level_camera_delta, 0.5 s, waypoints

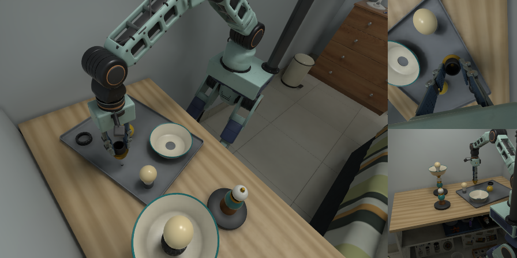R -146 538 362, -2 100 0, -76 -1 -65, 37. Camera 667, 13 75 65, 99 -17 0

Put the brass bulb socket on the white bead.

R600426465501433500492
